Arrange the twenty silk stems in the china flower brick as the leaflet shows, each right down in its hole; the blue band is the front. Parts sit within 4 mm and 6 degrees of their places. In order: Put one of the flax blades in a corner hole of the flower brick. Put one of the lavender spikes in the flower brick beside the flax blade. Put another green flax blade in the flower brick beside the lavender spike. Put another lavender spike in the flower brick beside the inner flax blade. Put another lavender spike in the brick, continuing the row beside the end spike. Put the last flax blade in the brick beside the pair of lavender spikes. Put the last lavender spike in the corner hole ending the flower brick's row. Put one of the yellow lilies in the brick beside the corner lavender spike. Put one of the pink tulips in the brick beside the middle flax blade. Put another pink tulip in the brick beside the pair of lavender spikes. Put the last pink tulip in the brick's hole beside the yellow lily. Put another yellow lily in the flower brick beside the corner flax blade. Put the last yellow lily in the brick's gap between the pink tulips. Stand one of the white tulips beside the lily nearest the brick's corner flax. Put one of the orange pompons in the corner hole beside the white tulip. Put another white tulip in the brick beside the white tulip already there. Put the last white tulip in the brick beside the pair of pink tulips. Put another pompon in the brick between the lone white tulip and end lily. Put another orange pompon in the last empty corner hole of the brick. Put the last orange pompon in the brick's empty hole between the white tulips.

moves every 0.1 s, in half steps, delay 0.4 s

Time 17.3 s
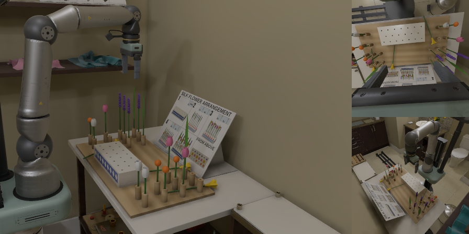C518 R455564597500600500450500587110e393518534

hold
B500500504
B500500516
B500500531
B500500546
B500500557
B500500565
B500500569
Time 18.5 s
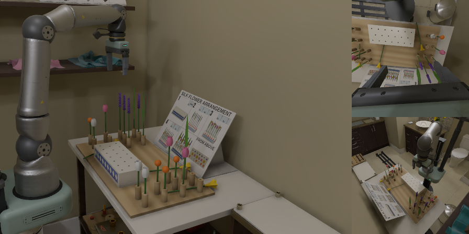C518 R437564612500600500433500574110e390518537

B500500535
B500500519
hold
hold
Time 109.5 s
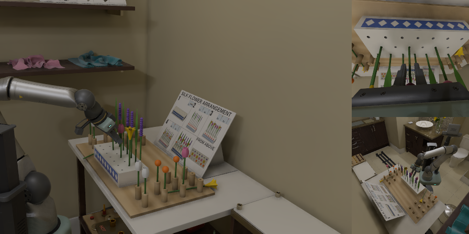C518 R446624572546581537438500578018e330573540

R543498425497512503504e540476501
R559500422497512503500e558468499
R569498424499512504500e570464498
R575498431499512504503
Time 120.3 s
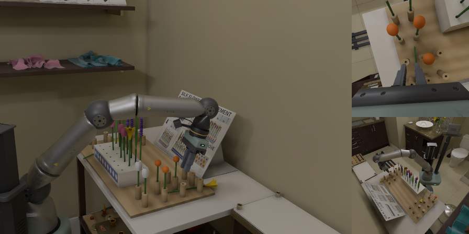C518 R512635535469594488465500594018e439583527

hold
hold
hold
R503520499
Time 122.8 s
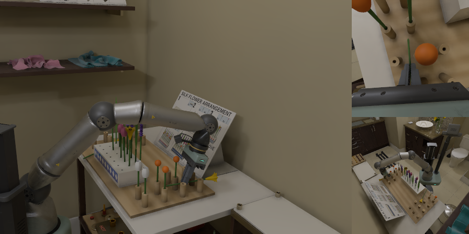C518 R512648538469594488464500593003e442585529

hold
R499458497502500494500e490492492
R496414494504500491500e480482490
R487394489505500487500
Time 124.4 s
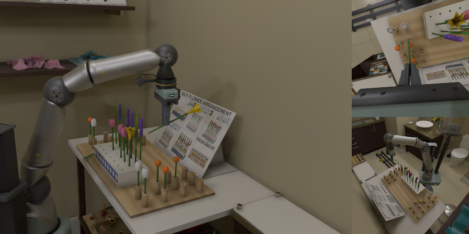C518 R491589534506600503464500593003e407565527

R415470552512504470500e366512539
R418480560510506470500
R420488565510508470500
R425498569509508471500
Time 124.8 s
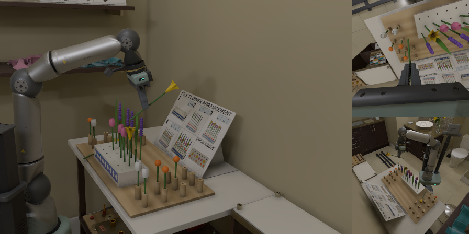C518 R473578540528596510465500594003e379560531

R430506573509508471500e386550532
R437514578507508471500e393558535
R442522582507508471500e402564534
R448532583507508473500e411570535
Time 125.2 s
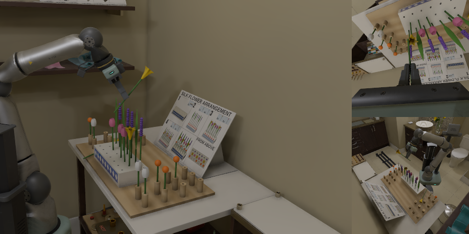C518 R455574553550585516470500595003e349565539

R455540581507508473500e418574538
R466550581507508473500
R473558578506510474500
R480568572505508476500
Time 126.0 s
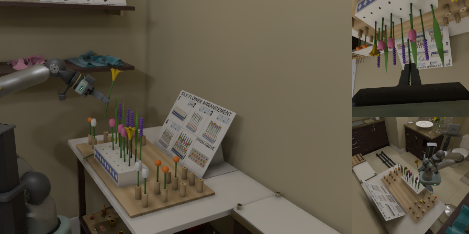C518 R434590588582555514484500599003e309594555

R502580516502500490500
R502558505
R500538500e493518502
R498524499500500500500e496516505
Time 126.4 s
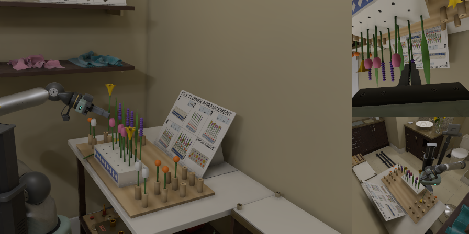C518 R433609599591541510489500599003e300612564

R499514502e497508501
R500506500
hold
hold
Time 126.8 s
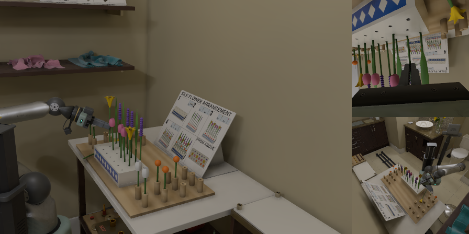C518 R433621600592537511488500599003e296620565

hold
R500508500
R500516500
R500522500
R500524500
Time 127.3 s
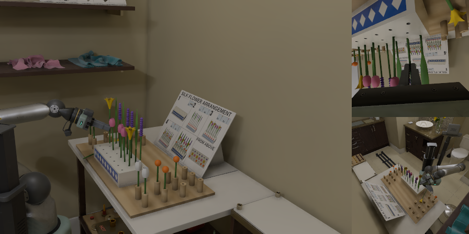C518 R433622601592537511488500599003e296621565

R500516500
hold
hold
R500518500
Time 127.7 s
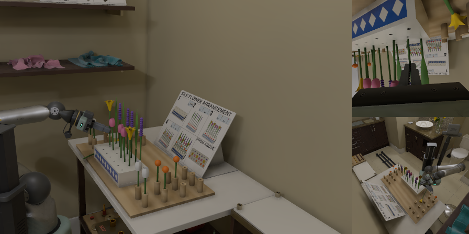C518 R433625601592537511488500599003e296621565

R500538500
R500542500
R500538500
R500526500
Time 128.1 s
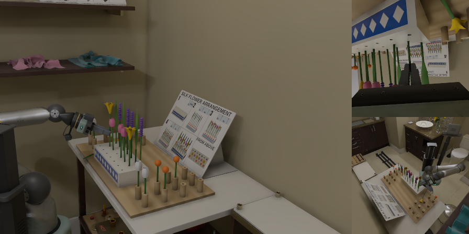C518 R433627600592537511488500599003e295622565

R500516500
hold
R500502500
hold
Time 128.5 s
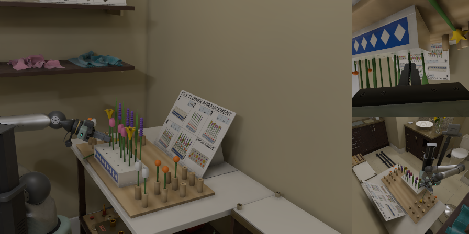C518 R433635601592537511488500599003e294624564

hold
R500500500500500500515
hold
hold
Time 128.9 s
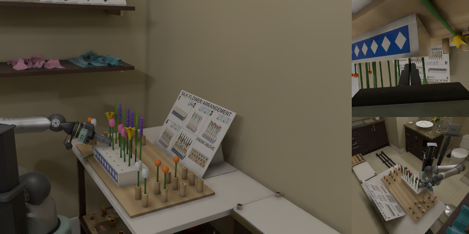C518 R433637600592537511488500599003e294624564

hold
R497500501
R487496499
R473492498e485512473
R457488496e479510451
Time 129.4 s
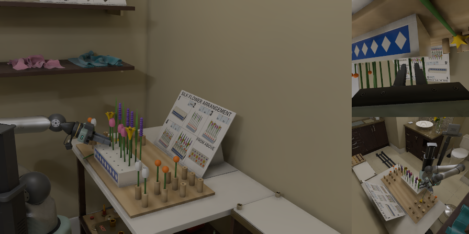C518 R433637600592537511488500599018e294624564

R444482495500498500500e475508432
R438474499500484500500e479486401
R441468502500472500500
R465478501500480500500e489500440
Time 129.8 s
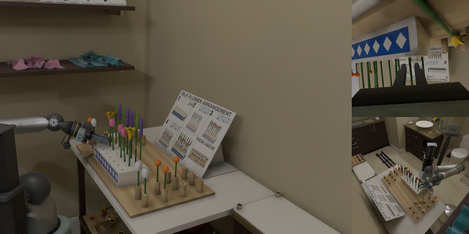C518 R430637600592537511488500599018e292626561

R488494502e490536509
Re492552542
Re492556546
R498498499500498500503e496554542
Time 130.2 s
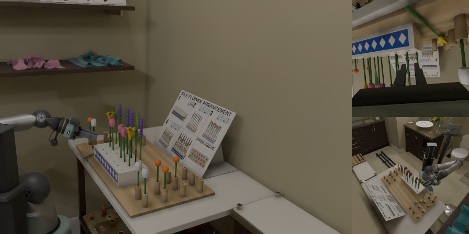C518 R418631600590537522477500597018e288624541

R480488501499488502500e495512485
R462480502499476502500e494480433
R470484501499482502500e495490453
R488494502e497516503
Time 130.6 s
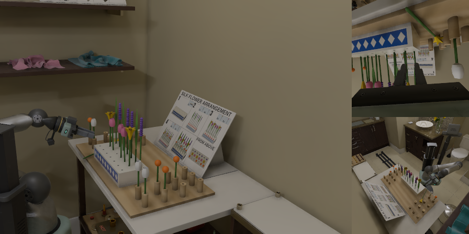C518 R416630600590537524474500597018e286633546

R497498503499498502500e498520521
R487496501494490515500e505466487
R471496502486480531503e515422467
R466498504478474545500e529398481
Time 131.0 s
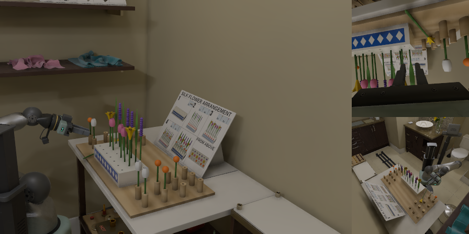C518 R411627600586538534463500593021e285634539

R467502506471472551500e549376491
R477506508465474555500e567360499
R486510509461476555500e587358513
R497514514460478553500e602368530
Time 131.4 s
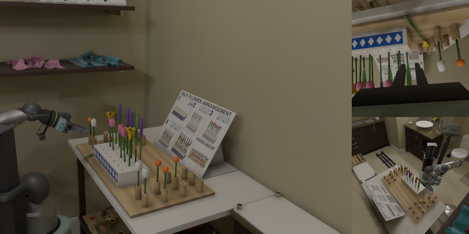C518 R407626600578550538456500590025e286628538

R505516515458480552500e617378542
R516520519454480551500e636388554
R524520520455482549500e651402558
R527518519460488540500e643428551
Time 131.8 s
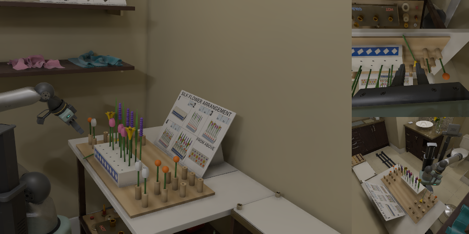C518 R402628602543584533439501579024e300600539

R525514519469490531500e624452541
R525514519473492526500e614466537
R526514517473494524500e604480541
R524512516477496521500e571504560
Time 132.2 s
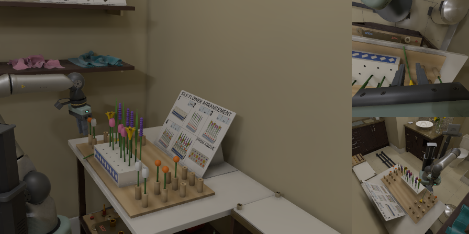C518 R404632606504600504428501569024e329575550

R521512517477498519500e535528589
R523516518477500519500e521546605
R526518517477500521500e525554605
R526526515471500525500e547556598
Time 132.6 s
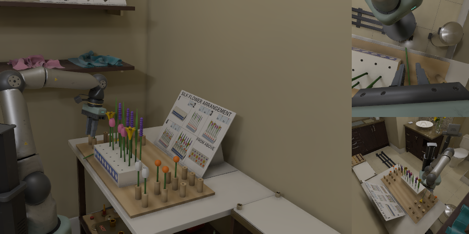C518 R410635610484597480423500564024e355567559

R526534515468500526500
R518540509480500518500
R506540502
R499526497
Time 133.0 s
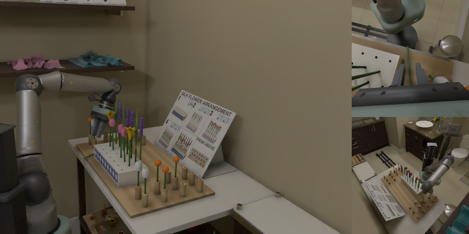C518 R415637614470588463423500563024e362576580

hold
hold
hold
R500520500
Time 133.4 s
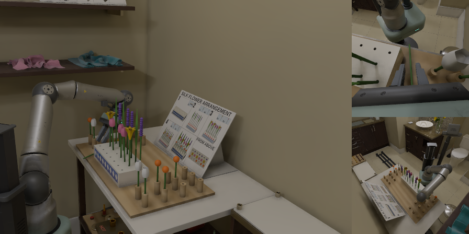C518 R419646616459577450423500563024e369586594

R498538499501502498500
R498538499
R501528498
R500520500
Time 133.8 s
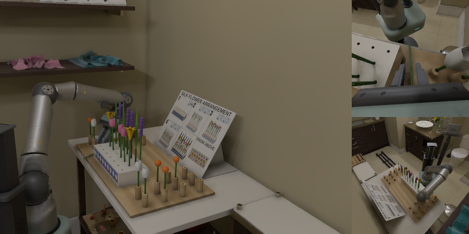C518 R419647616459577451423500563024e369586594

R500510500500500500476
R500504500
hold
hold
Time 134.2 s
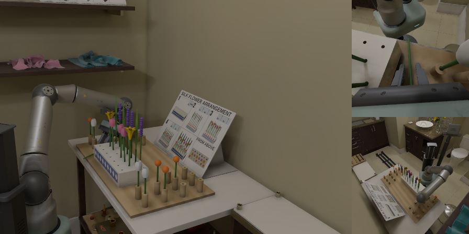C518 R419654615460577451423500564024e368588597

R500500500
R500490500
R500478500
R500466500
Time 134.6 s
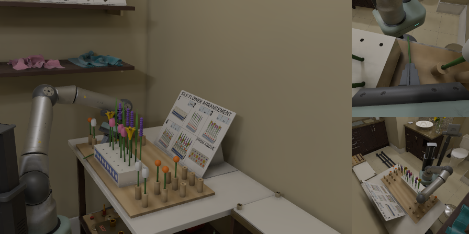C518 R419656615459577451423500564000e368589597

R500456500
R500446500
R499440502501500498500e505478476
R493440506509500493500
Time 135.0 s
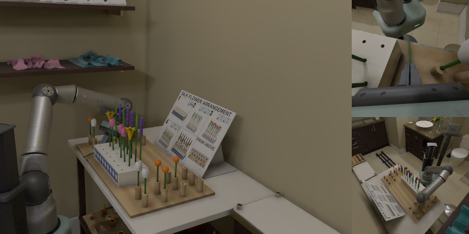C518 R419653615460577451423500564002e368588596

R487440510519498484500
R481438503532496474500
R481434493539496466500e460426368
R487442480538498470500e478430356
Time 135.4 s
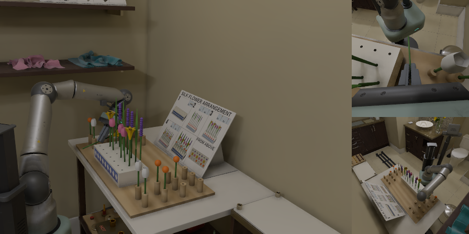C518 R419642616460578451423501564003e369584592

R496458477530498478500e482454383
R499468476525498480500e465478419
R497468475523498481500e442498447
R503462467526498478500e416514462
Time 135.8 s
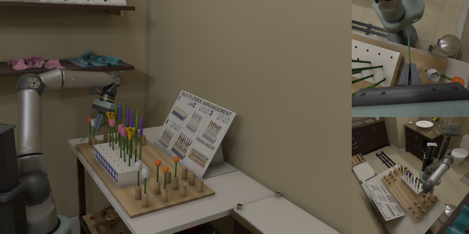C518 R415628616477593470422501562003e362572573

R511456457532498474500e400526471
R516452448537496472500e399532466
R529452438540496469500e410534460
R541452428544498466500e423532456
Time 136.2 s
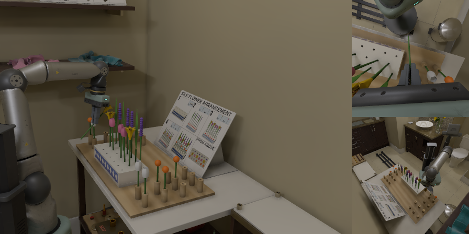C518 R415620611493599491421500561003e354566553

R556460430546498465500e442526457
R571472436546498465500e466516461
R583490447543500468500e491502462
R585510460536500474500e511490466
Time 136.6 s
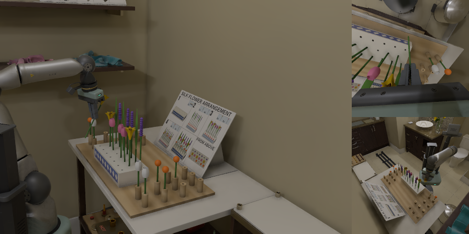C518 R419610600513597519419500559003e334572545

R569534478521502485500e525484480
R547548491507502494500e525484503
R522546498e515492510
R506534500e505498504
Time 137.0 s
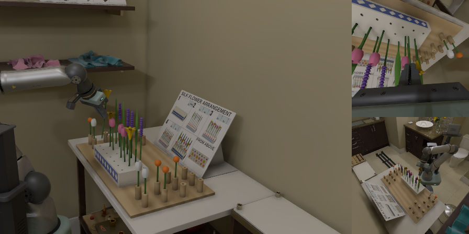C518 R433604586536579551418500558003e326575536

R499522502
R499514502
R500506500
hold
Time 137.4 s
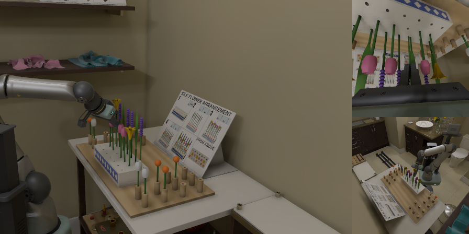C518 R444613583541571558419500558003e331572534

hold
R500508500
R500516500
R500522500
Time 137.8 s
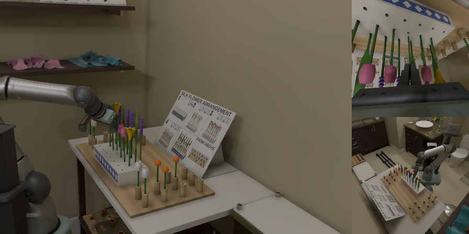C518 R444616583541571557419500558003e331572534

R498524499
R500516500
hold
hold
